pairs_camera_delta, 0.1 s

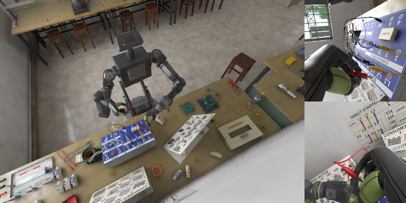R -150 53 917, 94 5 33, 16 82 -55, 0, tips 19 36 106, 19 56 107, 7 45 62, -10 43 56, -22 42 51. L -21 170 1037, -10 97 21, 98 13 -12, 0, tips 14 -41 123, 21 -60 126, 4 -51 124, -13 -50 122, -27 -52 109. Base. Camera 2018, -4 -51 -86

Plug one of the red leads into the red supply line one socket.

R: position x=-29 y=+28 z=+44 rotation rx=-0.3 ry=-3.9 rz=-2.3 thumb thumb_x=+2 thumb_y=+11 thumb_z=-5 index index_x=+2 index_y=-9 index_z=-5 middle middle_x=+0 middle_y=+0 middle_z=+0 ring ring_x=+0 ring_y=+0 ring_z=+0 little little_x=+1 little_y=-1 little_z=+0 | L: position x=-12 y=+20 z=+7 rotation rx=-1.9 ry=-1.2 rz=+1.4 thumb thumb_x=+3 thumb_y=-15 thumb_z=-7 index index_x=-1 index_y=+14 index_z=-5 middle middle_x=+0 middle_y=+2 middle_z=+0 ring ring_x=+0 ring_y=+0 ring_z=+0 little little_x=+0 little_y=+0 little_z=+0
